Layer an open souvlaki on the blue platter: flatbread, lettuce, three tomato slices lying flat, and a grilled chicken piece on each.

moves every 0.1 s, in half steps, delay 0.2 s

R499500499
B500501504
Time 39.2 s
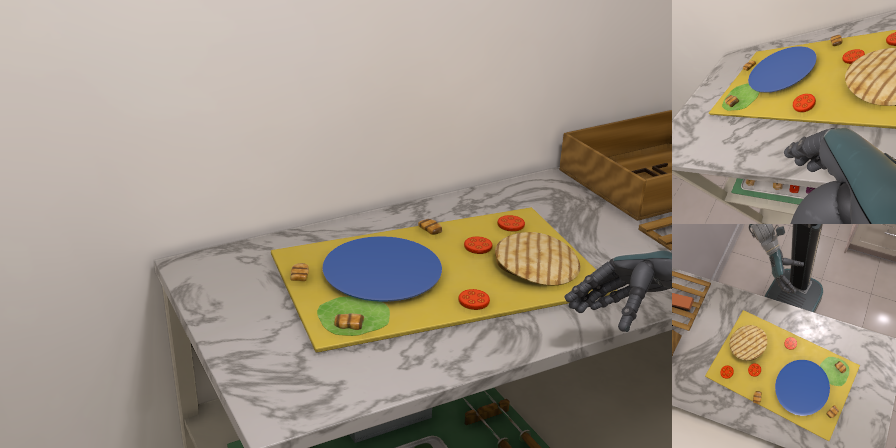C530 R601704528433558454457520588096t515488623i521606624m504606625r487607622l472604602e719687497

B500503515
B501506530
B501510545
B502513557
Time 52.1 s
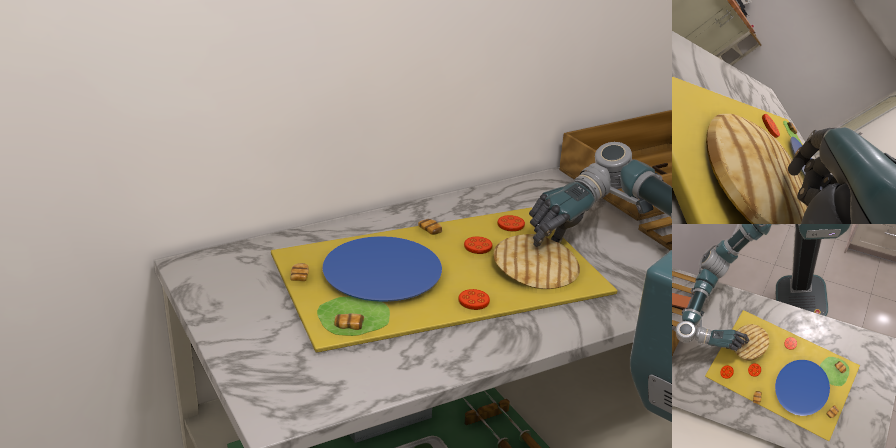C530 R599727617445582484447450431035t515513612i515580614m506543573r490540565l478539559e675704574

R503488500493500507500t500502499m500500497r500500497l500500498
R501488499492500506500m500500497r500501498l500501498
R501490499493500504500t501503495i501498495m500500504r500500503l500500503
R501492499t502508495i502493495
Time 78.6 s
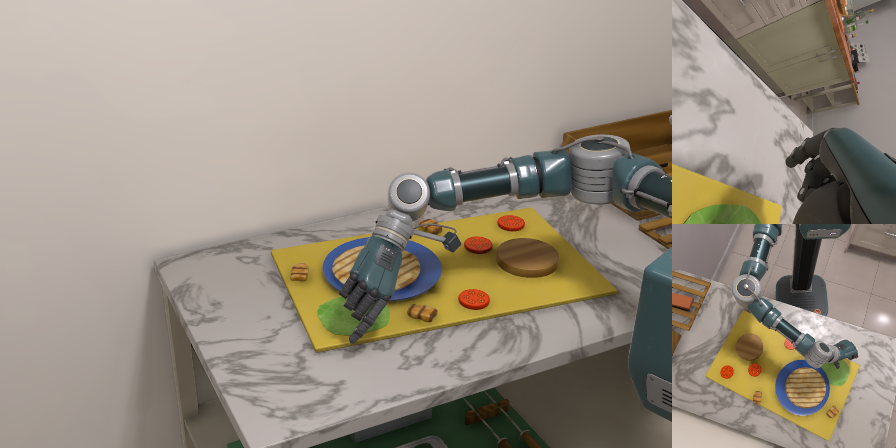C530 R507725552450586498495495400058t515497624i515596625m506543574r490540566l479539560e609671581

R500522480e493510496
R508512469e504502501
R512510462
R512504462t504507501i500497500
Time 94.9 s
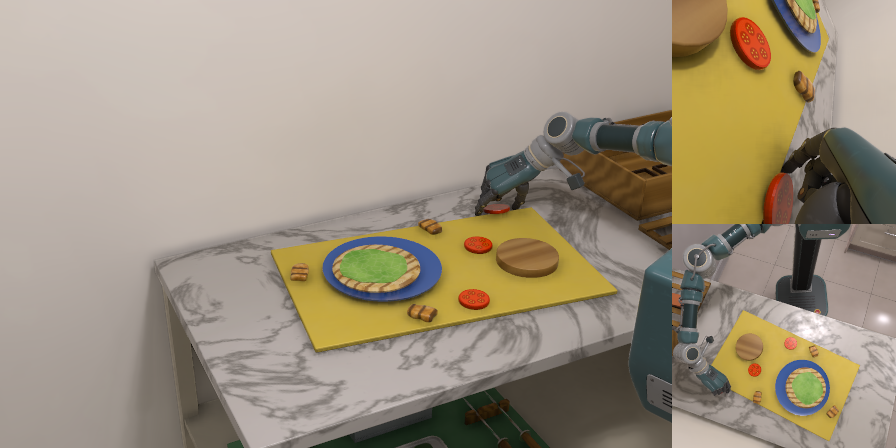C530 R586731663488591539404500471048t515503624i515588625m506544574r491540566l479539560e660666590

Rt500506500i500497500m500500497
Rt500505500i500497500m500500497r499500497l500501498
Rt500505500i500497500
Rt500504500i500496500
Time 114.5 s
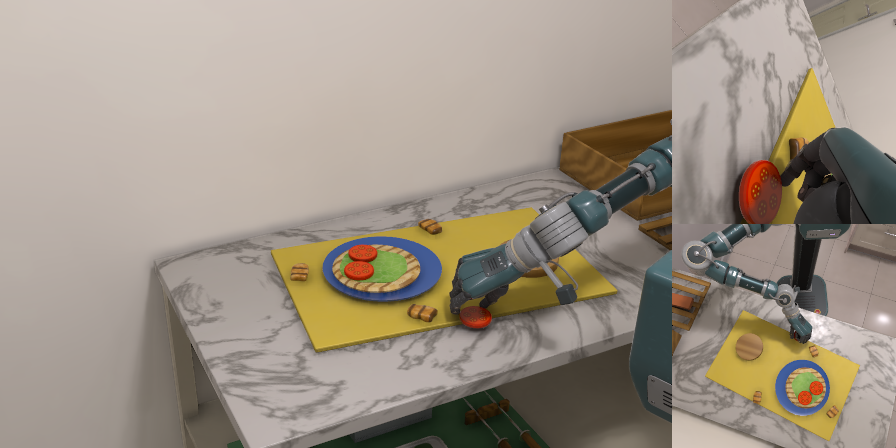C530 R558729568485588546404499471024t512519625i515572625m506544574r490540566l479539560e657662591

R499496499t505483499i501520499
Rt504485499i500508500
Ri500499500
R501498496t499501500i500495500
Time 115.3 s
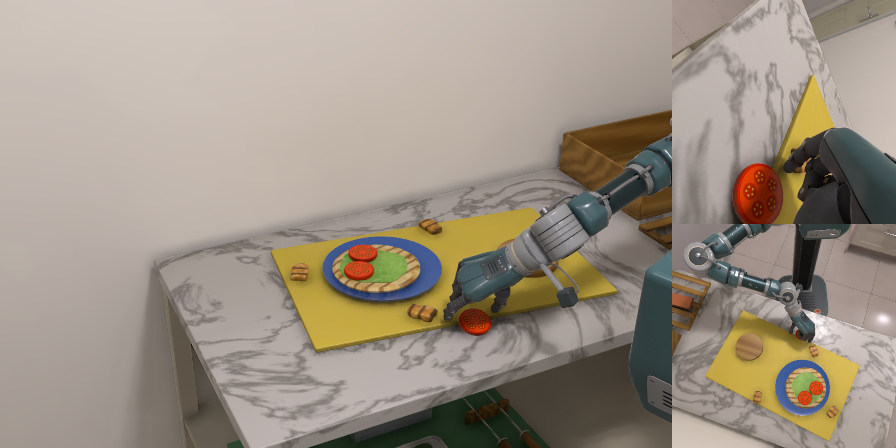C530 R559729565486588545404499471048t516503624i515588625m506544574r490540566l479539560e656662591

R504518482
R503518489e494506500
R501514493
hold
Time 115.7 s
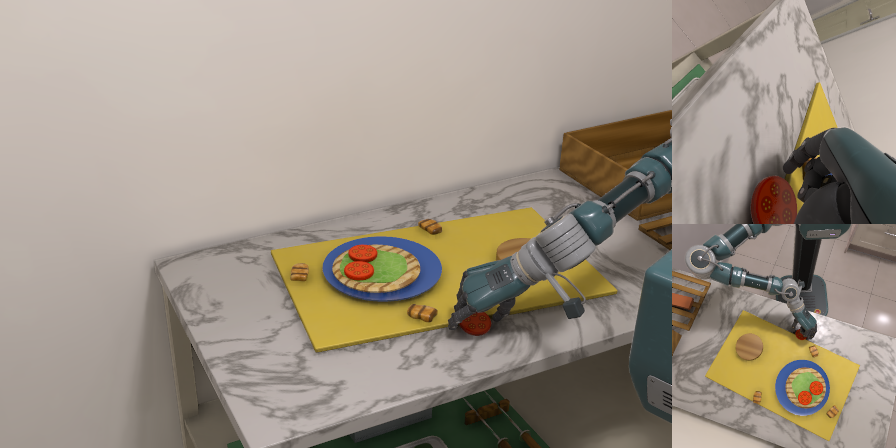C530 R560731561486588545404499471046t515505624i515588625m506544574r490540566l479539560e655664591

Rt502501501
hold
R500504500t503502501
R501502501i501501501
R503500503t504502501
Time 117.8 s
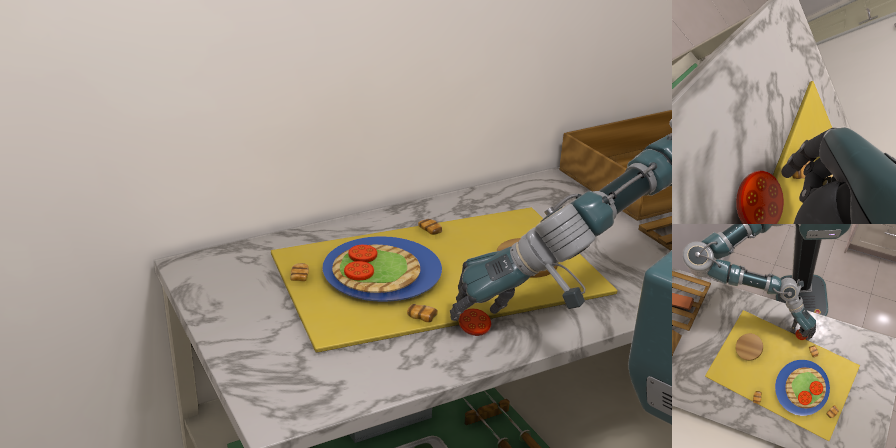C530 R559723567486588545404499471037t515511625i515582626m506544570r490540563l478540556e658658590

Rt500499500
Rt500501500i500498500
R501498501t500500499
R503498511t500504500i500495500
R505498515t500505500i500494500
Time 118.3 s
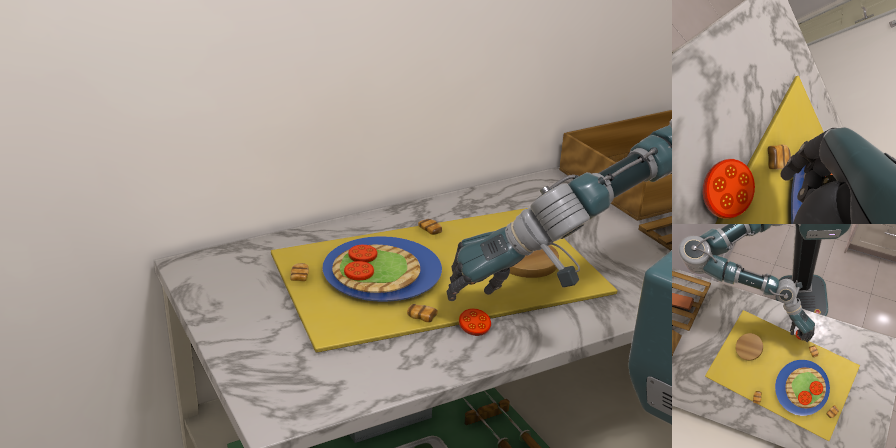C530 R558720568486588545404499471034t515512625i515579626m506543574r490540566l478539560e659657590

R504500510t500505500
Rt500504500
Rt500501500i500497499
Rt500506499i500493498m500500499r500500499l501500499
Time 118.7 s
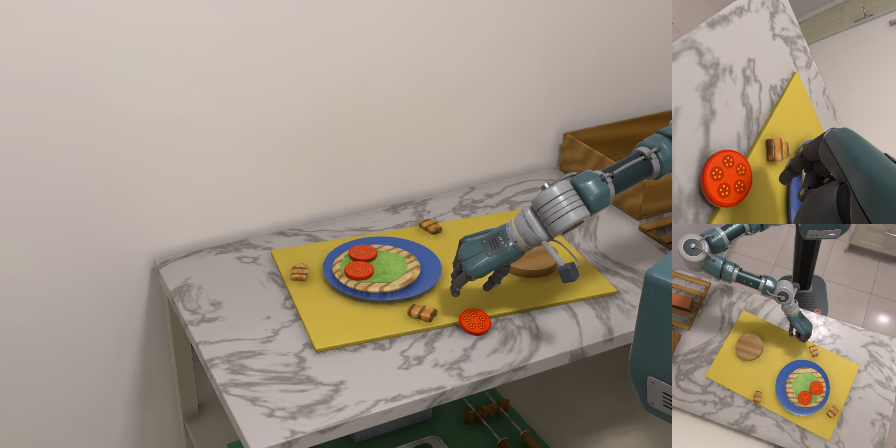C530 R559720571486588545404499471025t515518624i515573626m506543574r490540566l478539560e661656590

Rt500502500i500501500m500501500r499500500l501500500
hold
R498500496r500500501
hold
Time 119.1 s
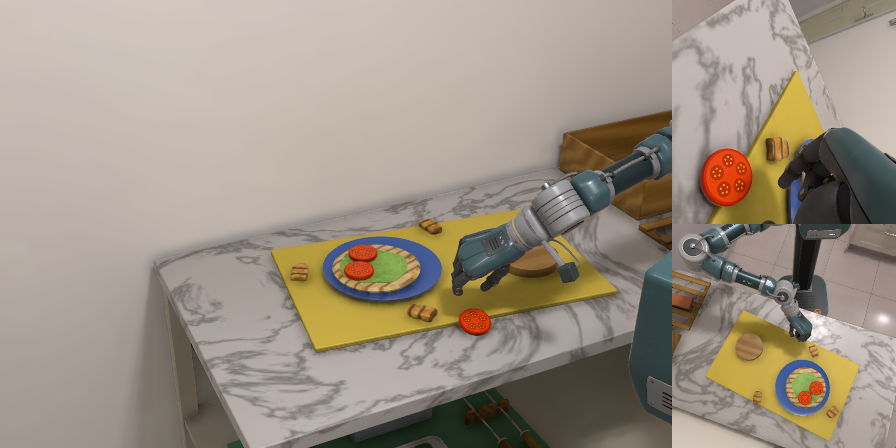C530 R559720571486588545404499471022t515521624i515572625m506544574r490540565l479539559e661656590

hold
hold
R505504480t500496500i500504500
R512508464t500490500i500510500
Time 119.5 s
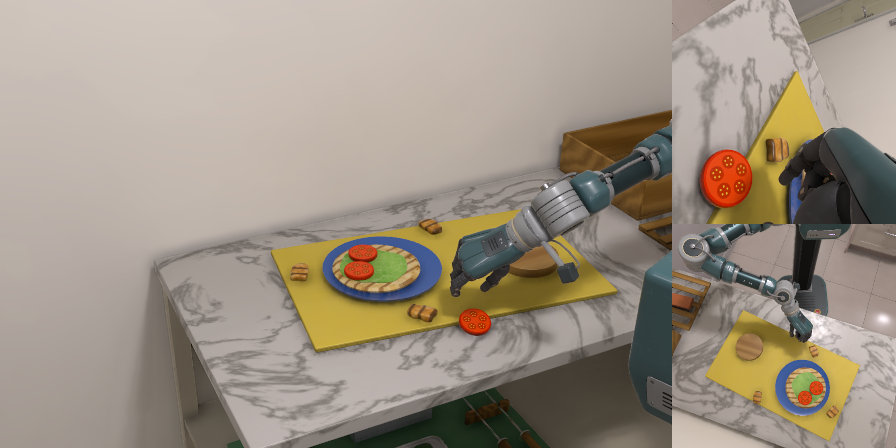C530 R559720571486588545404499471023t515520624i515573626m506544574r490540566l479539560e661656590

R514510456t500486500i500514500
R512510459
R506506473
R503502489
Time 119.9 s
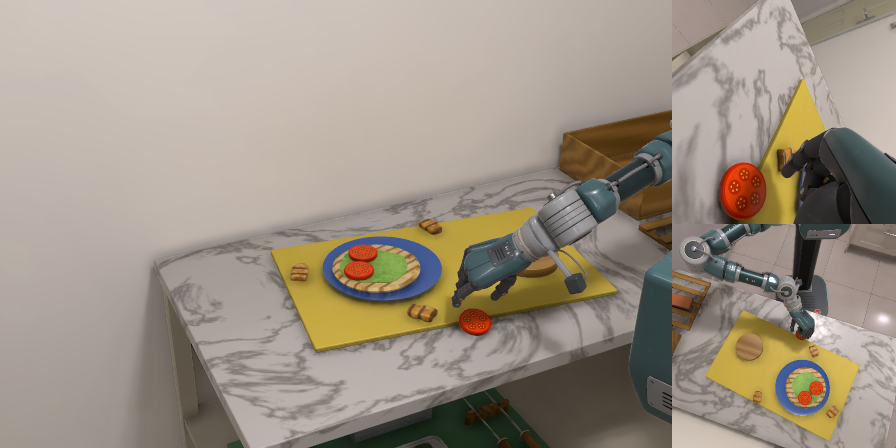C530 R561722564486588545404499471042t515508624i515586626m506544574r490540566l479539560e659659590

hold
R500502497
R499514499
R499528501
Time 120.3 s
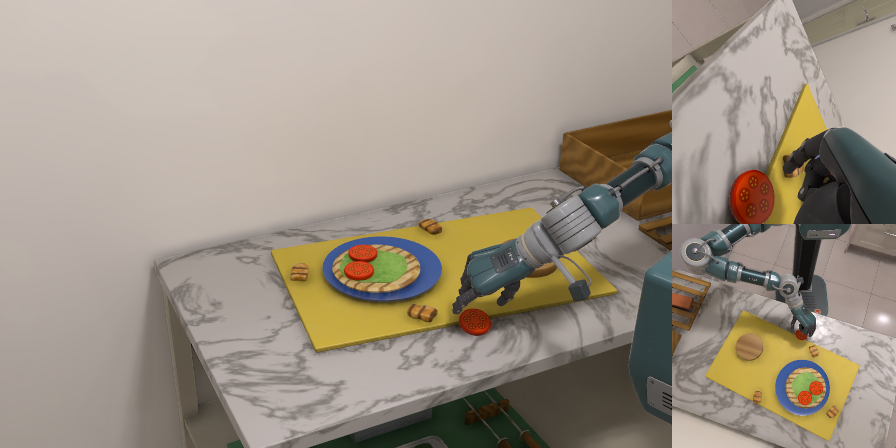C530 R561723563486588545404499471045t515506624i515588626m506544574r490540566l479539560e659659590

R499534501
R499532499
R500528494
R503524491e497510500
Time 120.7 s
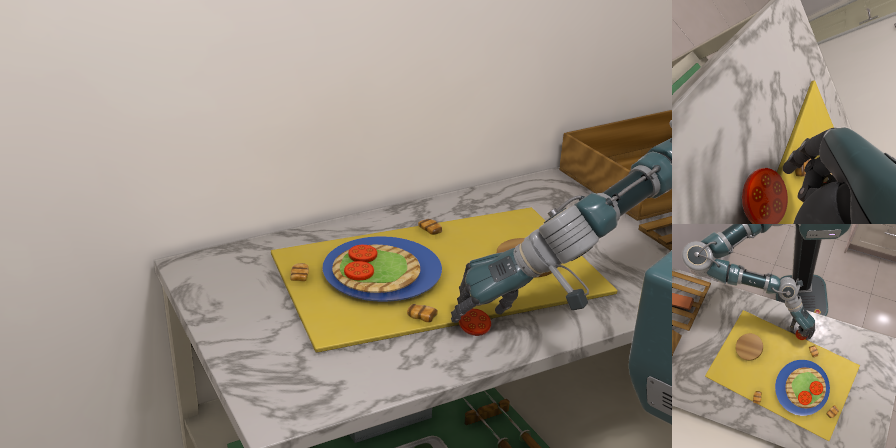C530 R561729563486588545404499471045t515506624i515588626m506544574r490540566l479539560e658663590

R503514494500500500500
hold
hold
R500500494
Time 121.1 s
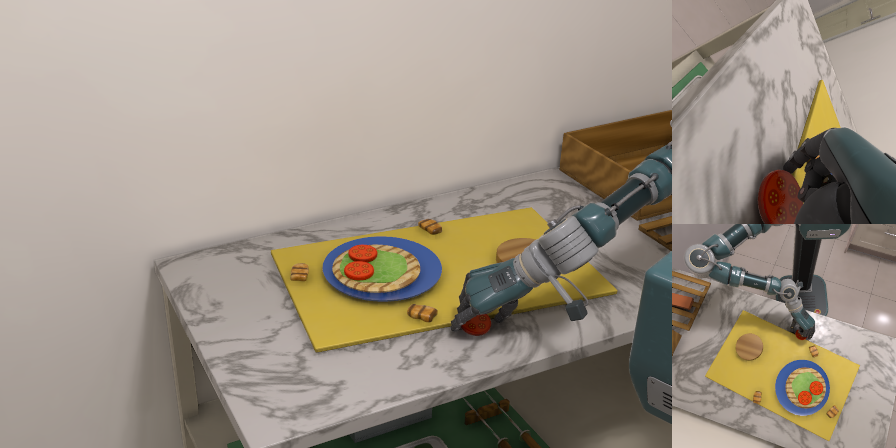C530 R561732562486588545404499471045t513506624i515588625m506544574r490540566l479539560e657664591

R498498490t502504500i500498500
Rt502506500i501496500
R500498494i500496500
Rt501505500i500495500
Rt501504500i500495500
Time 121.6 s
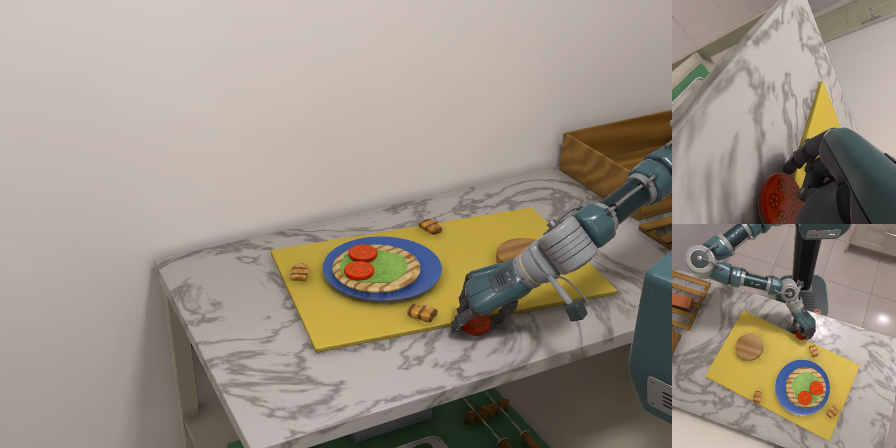C530 R561732562486588545404500471041t514509624i515586625m506544574r490540566l479539560e656664591

R500498497t501501500i500499500
Rt501504500i500497500m500500498r500500498l500500499
Ri500497500m500500497r500500497l500500498
Rt500504500m500500497
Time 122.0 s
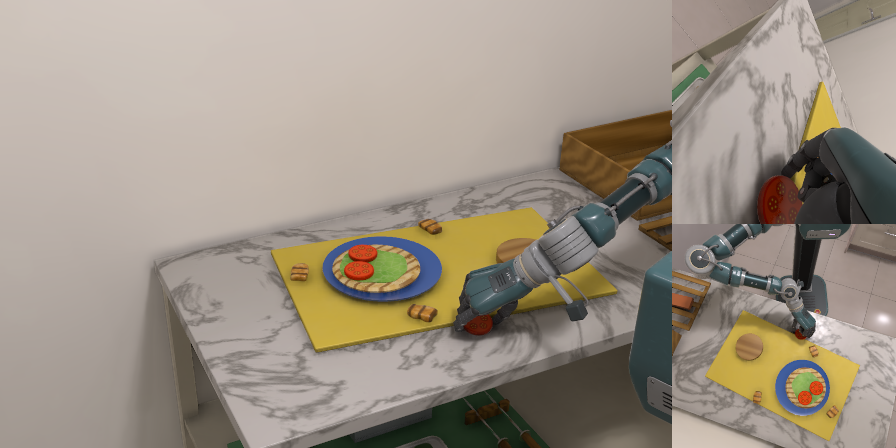C530 R561732561486588545404500471036t515512624i515582625m506544574r490540566l479539560e656664591

Rt500504500i500496500m500500497r500500497l500501498
Rr500501498l500501498
Rt500504500
R500498497
R500486500
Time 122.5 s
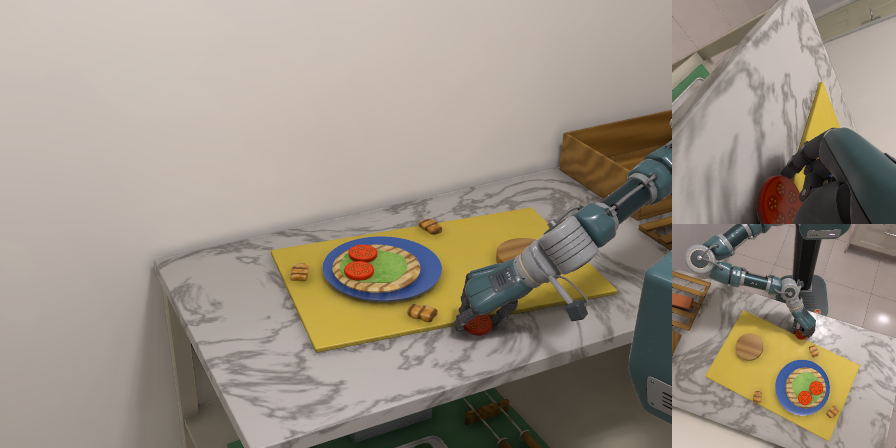C530 R561731561486588545404499471033t515514624i515580626m506544569r490541562l478540556e657664591

R499472504
R493456519t500502500i500498500m500500501r500500501
R488448533l501500501
R487448537m500500502
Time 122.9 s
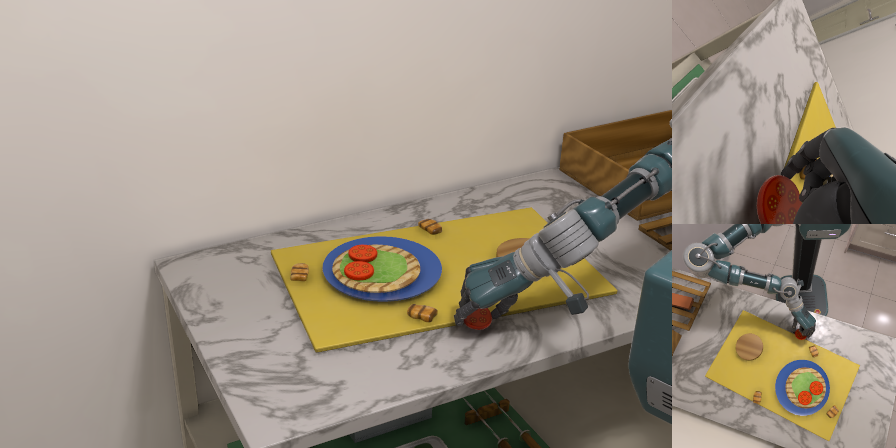C530 R561726563486588545404499471033t515514624i515580626m506544570r490541562l478540556e658661590

R488458530r500499501
R493476516t500502500r500499501l500499501
Ri500498500m500500501
Rr499500501
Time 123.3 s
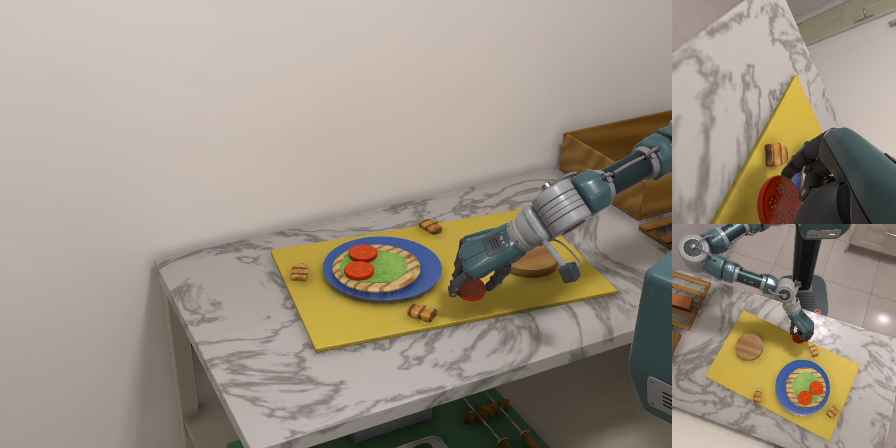C530 R558718570486588545404499471033t515514625i515580626m506544571r491540563l479540557e660656590

Rl500500501
hold
R500498500r500500501
R489494509499494499500e499486499
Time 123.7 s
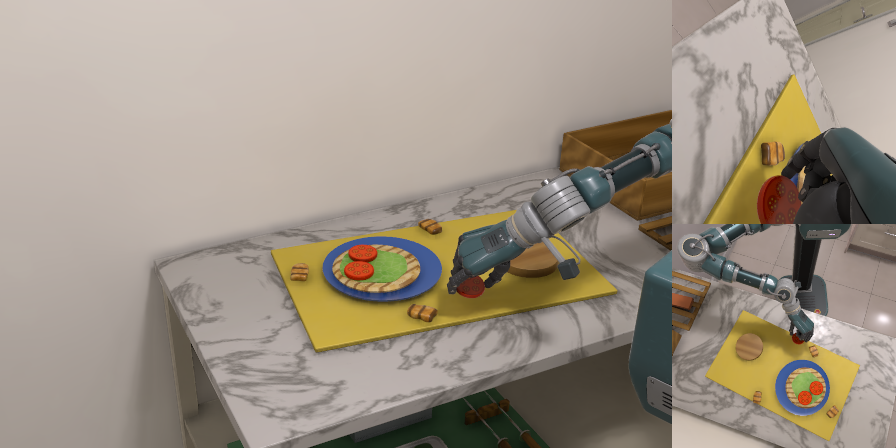C530 R558718570486588545404499471033t515514625i515580626m506544572r490540564l479539558e660656590

R476492522497486497500m500500501e493478499
R459494541496476496500
R445498555494468494500
R438498562491464495500
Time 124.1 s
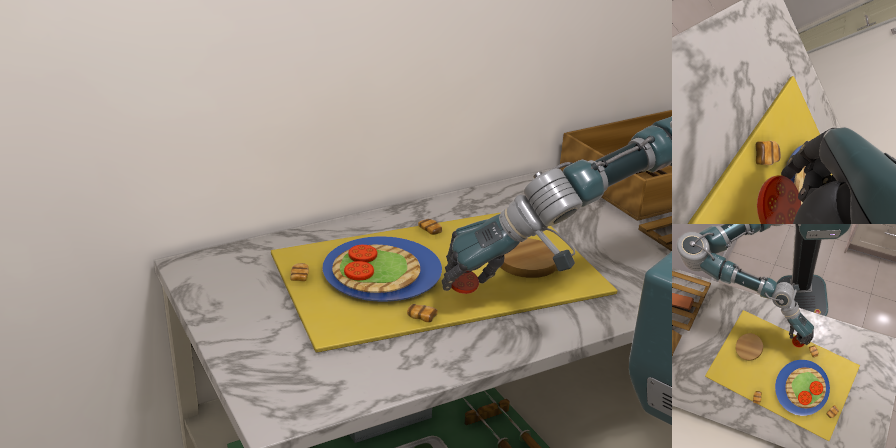C530 R554717575483589542408500462033t515514625i515580626m506544573r490540565l479539558e658652590

R435496562493464496500e448506503
R434494564493462496500e442546506
R434498564491460495500
R434498564491460495500
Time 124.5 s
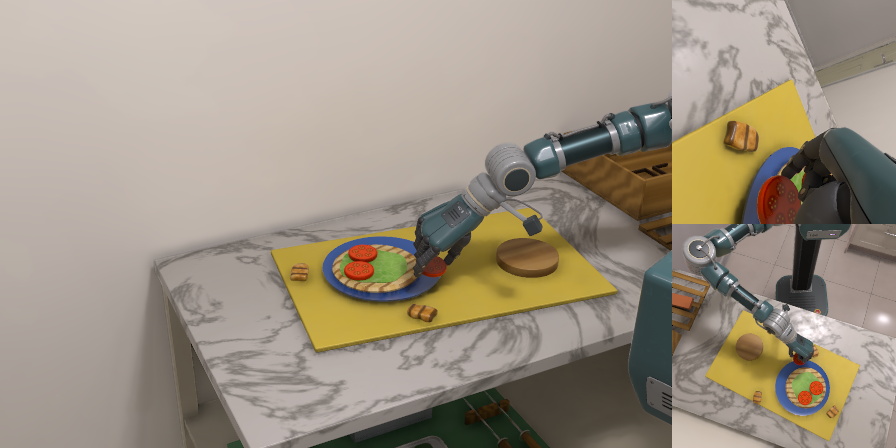C530 R540717589478592532420502440033t515514625i515580626m506544573r490540565l479539558e648653591

R435500560493462496500
R453514541496472499500
R478532520499486501500
R496536507
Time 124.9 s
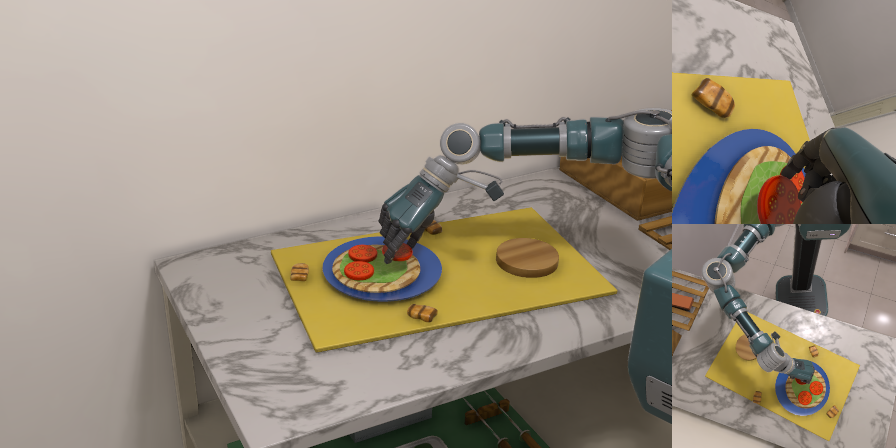C530 R527718600474595520438499421033t515514625i515580626m506544573r490540565l479539558e630663589

R501528501t500502500
R499516499t501500500i501500500e494504497
R499506499500500500500t500497500i500503500m500500501r500500501l500500501
Rt500494500i500505500
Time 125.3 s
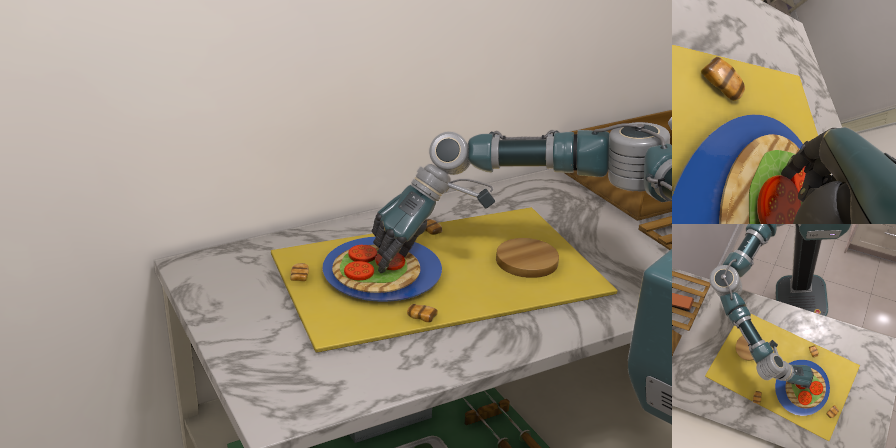C530 R527724601473594519439499420034t515513625i515580626m506544573r490540565l479539558e628667588

Rt500494500i500505500r500500501
Rt500495500
R500498497
R500486497t500499500
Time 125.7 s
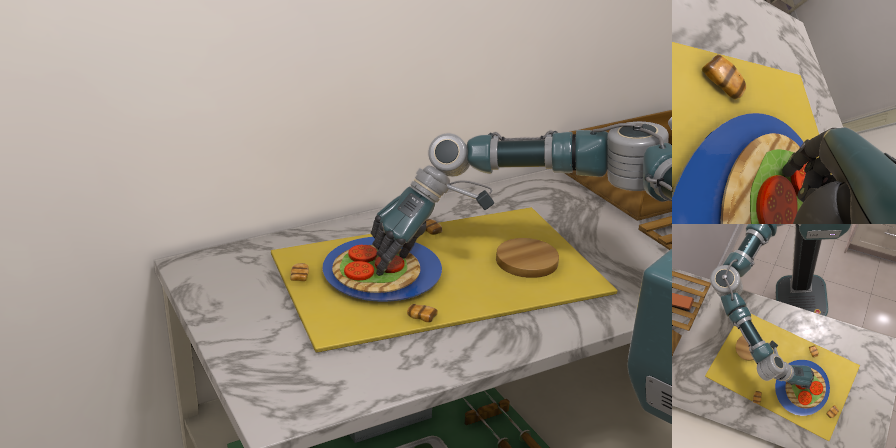C530 R527724601473595519440499420042t515508625i515586626m506544574r490540566l478539559e628667588

R500470497
R500462497t500502500i500499500
R501464496t500504500i500497500m500500498r500500498l501500498
R501476496t500500499i500500499m500500501r500500501l501500500
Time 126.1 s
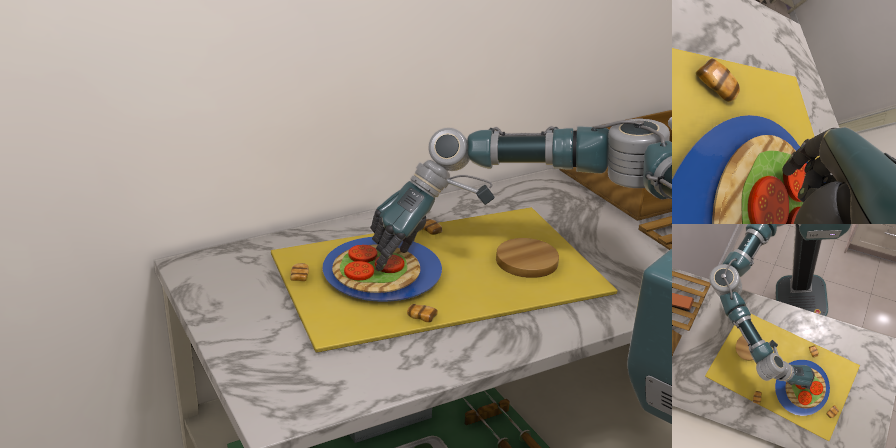C530 R526720601473594519439499420043t515507625i515586626m506544574r490540566l478539559e628665588

Rt500499500i500501500r500500501
Ri500502500r500500501l500500501
hold
Rt500501500i500499500
R505494486501498501500t500504500i500496500
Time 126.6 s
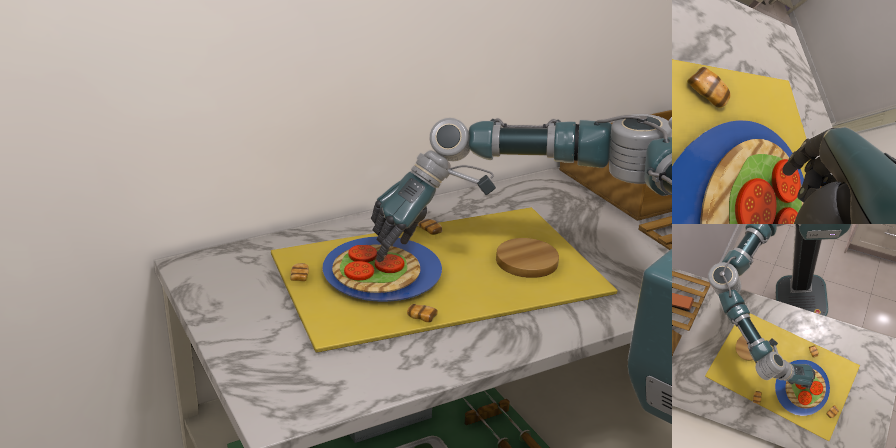C530 R527717601473595519439499420043t515507625i515586626m506544575r490540566l479539559e628663588

R512488470504496504500
R523488447507494510500t500504500i500496500e548488510
R535494426510492515500t500503500i500496500
R542498410512490520500t500499500i500499500
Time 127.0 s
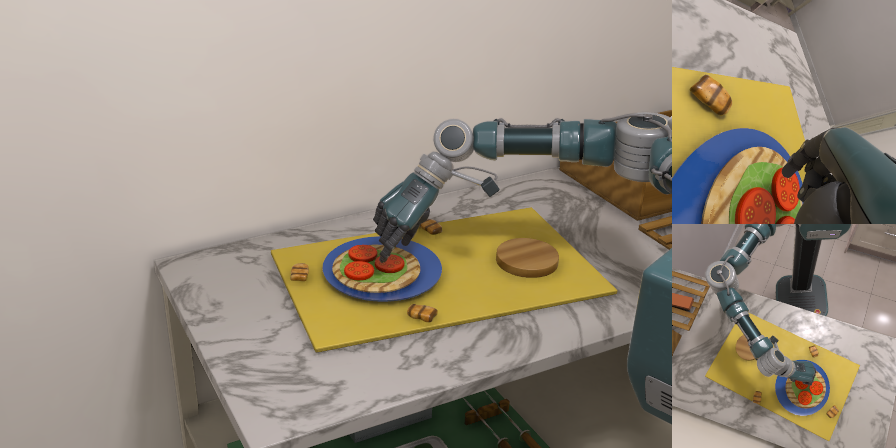C530 R529715596470593521442499419037t515511625i515582626m506544575r490540566l479539559e633662590

R543502403513490521500t500505500i500494500m500500499r500500499l500500499
R540508406512490517500t500502500i500499500r500501500l501500500e558498503
R537514411509490514500t500504500i500495500r500500499e544496500
R528514430506492511500t500499500i500502500r500500501l500500501e528496499
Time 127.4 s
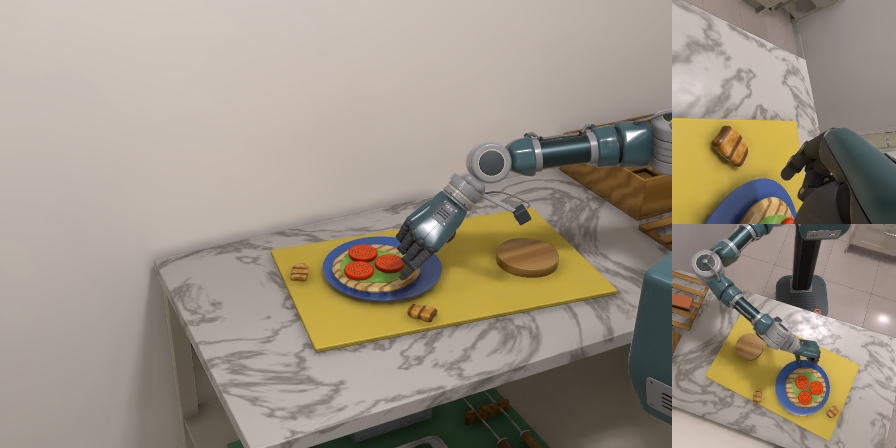C530 R537716578456586527447499415032t515514625i515578626m506544574r490540566l479539559e648661591

R520512450504496507500
R509506473502498504500t500499500
R504504487
hold
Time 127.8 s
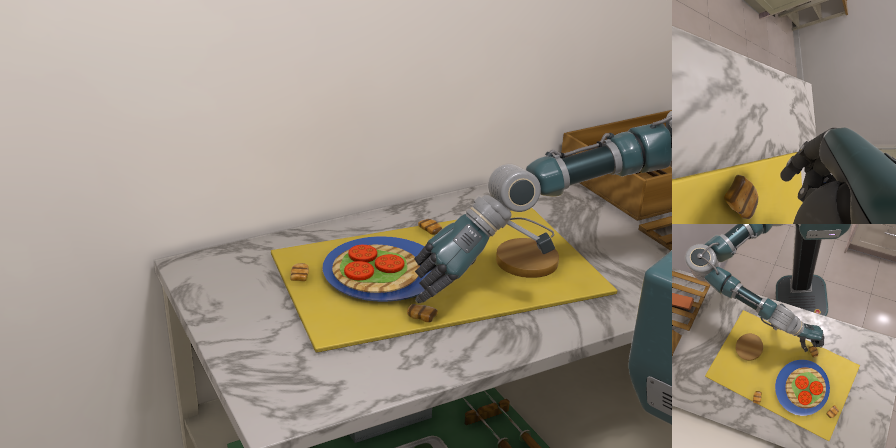C530 R541718567450582528450499413033t515514625i515579626m506544574r490540566l478539560e652660591

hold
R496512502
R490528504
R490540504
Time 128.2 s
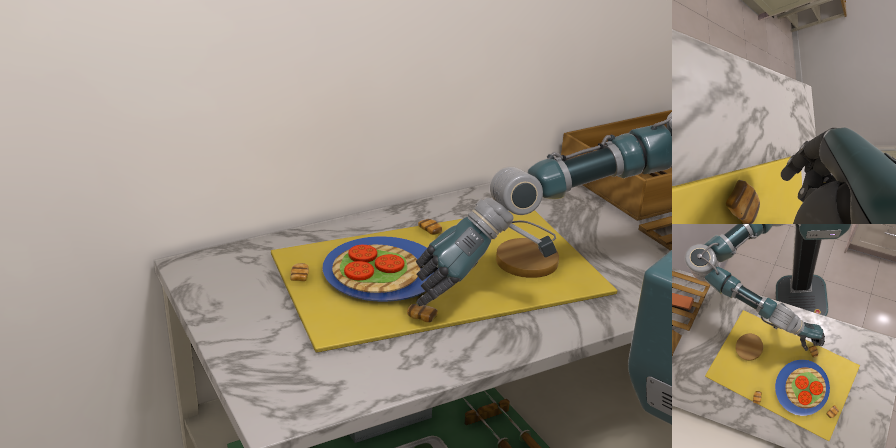C530 R540719567450582528451499413033t515514625i515579626m506544574r490540566l478539560e652661591

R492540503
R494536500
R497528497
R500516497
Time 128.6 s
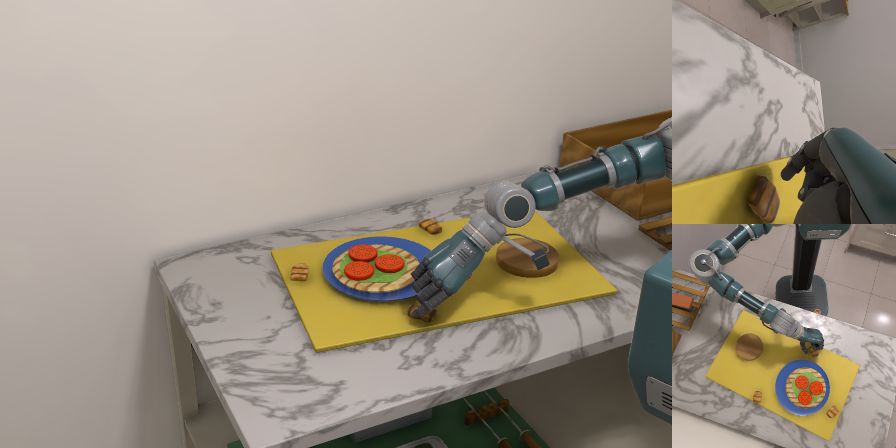C530 R539727569450582527451499413033t515514625i515579626m506544574r490540566l478539560e650665591

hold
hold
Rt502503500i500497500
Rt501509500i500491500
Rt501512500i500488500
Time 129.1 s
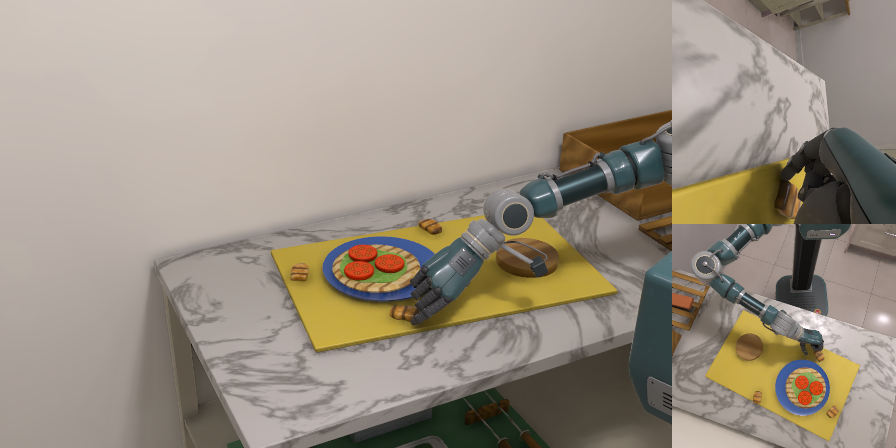C530 R539729569450582528451499413033t514514624i515579626m506544574r490540566l478539560e649666591

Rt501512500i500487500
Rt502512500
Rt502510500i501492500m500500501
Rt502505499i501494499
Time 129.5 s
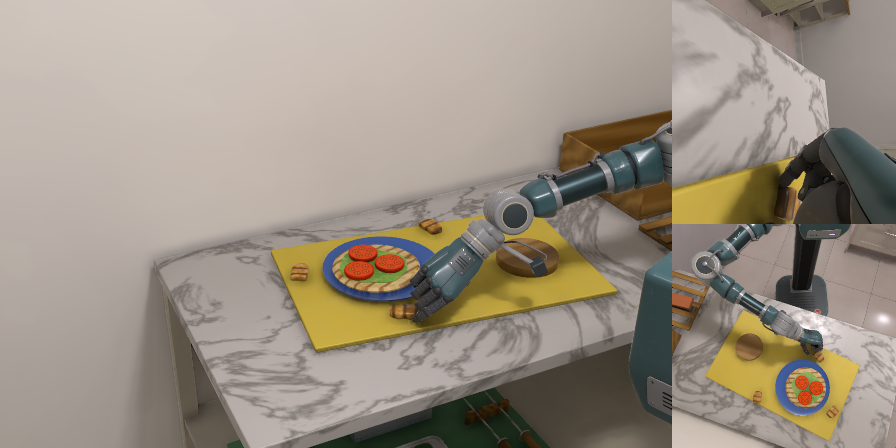C530 R539729569450582528451499413018t513523625i514569626m506544574r490540566l478539560e649666591

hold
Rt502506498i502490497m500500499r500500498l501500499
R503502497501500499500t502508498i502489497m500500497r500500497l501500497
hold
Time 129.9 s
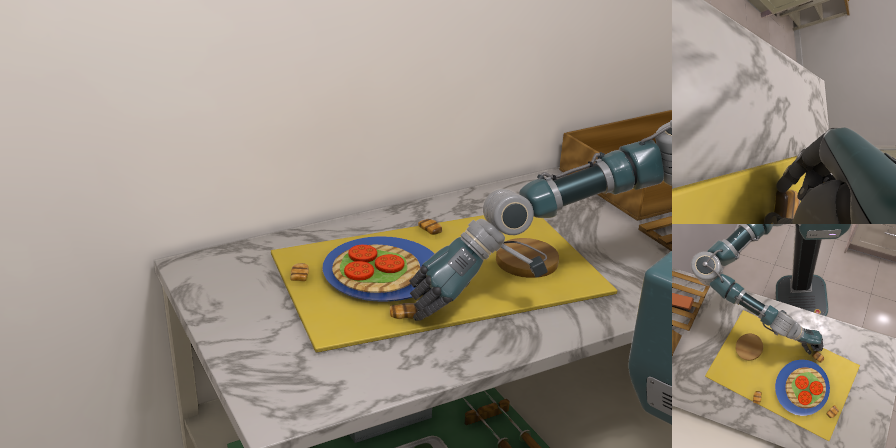C530 R538729568450582528451499413010t514529624i515565626m506544574r490540566l478539560e649666591

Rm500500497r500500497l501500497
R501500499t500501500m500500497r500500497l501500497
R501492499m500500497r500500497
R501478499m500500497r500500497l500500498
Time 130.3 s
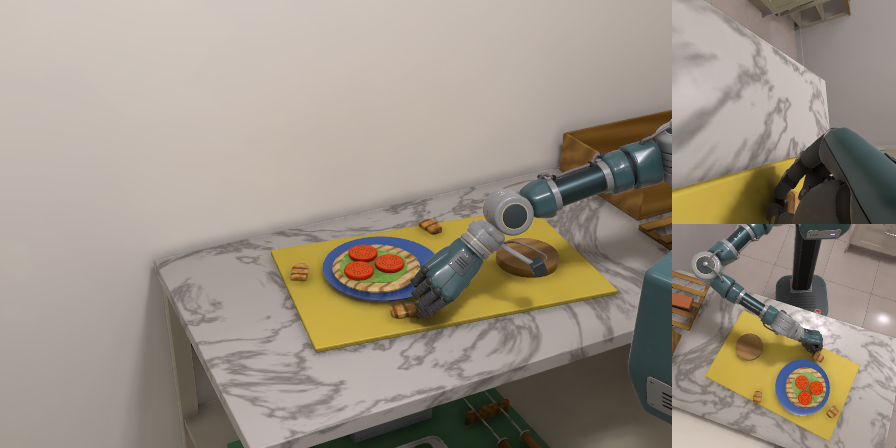C530 R539729568450582528451499413000t516537622i516557624m506544570r490540562l479539556e649666591

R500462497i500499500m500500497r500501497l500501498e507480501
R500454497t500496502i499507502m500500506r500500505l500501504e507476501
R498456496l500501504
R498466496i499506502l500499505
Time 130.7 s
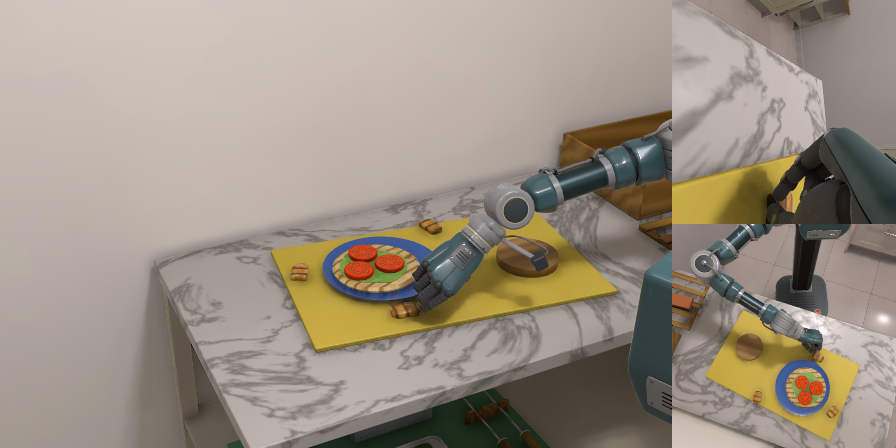C530 R539724569450582528451499413000t515536623i517555623m507544567r490540559l479540554e650663591

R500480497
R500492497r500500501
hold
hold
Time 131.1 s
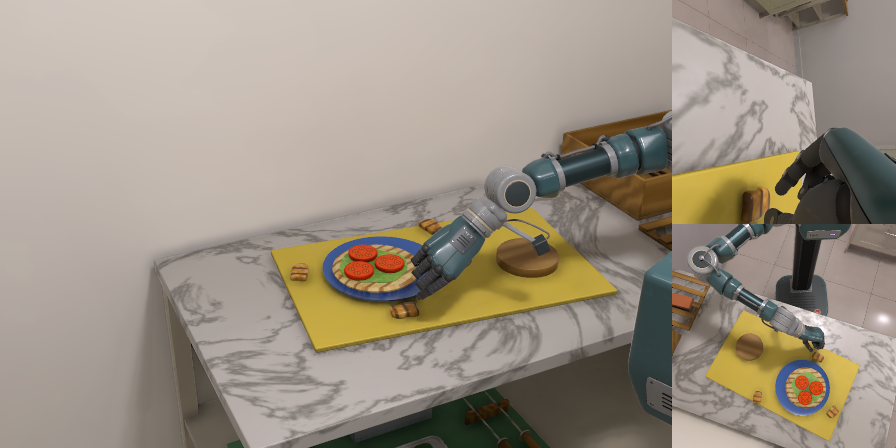C530 R539718569450582528451500413006t515532625i516562626m507544574r490540565l479539559e651661591

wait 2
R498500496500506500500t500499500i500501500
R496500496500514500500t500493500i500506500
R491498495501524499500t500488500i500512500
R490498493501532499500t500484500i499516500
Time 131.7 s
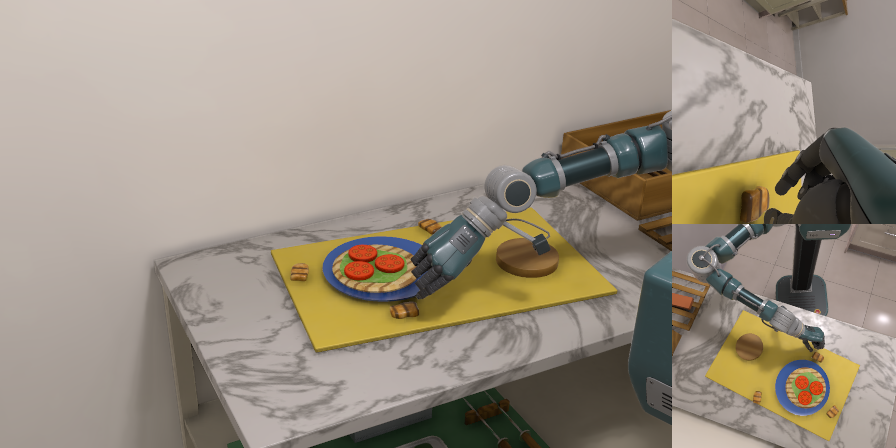C530 R538718569451582529448499414006t515532625i516562626m507544574r490540566l479539559e650660591

R488498492500536500500t500482500i499518500
R488500492500538500500t500482500i500517500
R487500493501538501500
R487498493501540501500
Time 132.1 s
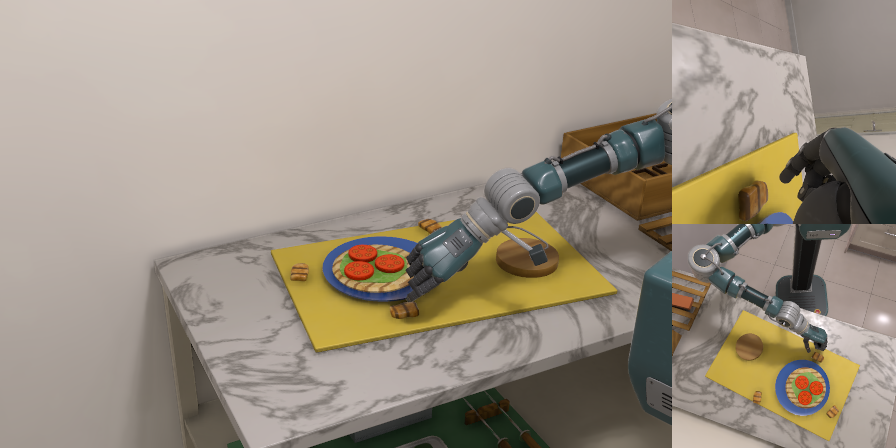C530 R537718568459582539431500428035t515513625i515582626m507544574r490540566l479539559e646657591

R487498493501538501500e470520499
R487496493500534500500
R490496496500526500500
R494498497501520501500
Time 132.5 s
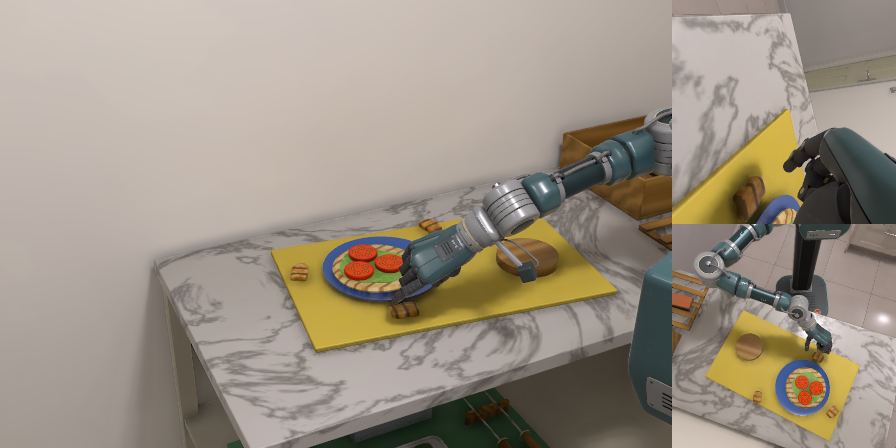C530 R534718568472582550412500452049t515503625i515590626m507544574r490540566l479539559e640662591

R497500497
hold
R500498497500500500500
hold
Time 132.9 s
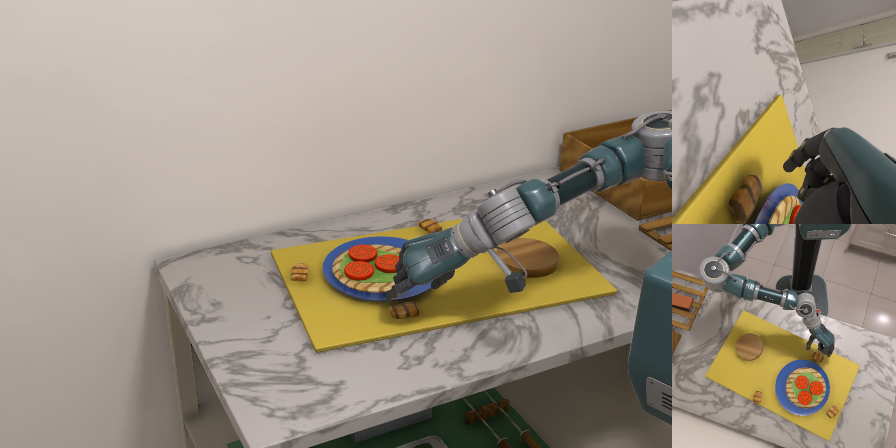C530 R533718568476582553408500460049t515503625i515590626m507544574r490540566l479539559e638663590

R499502499
R496512504
R493524510
R490532513
R490536510
R494532506
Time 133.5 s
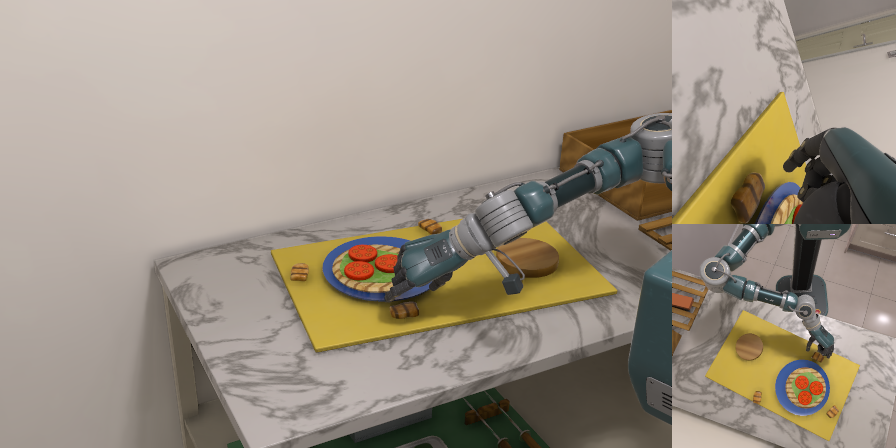C530 R532721570477582553408500460049t515503625i515590626m507544574r490540566l479539559e637666590

R497530500
R499524499
R500522497
R501512499
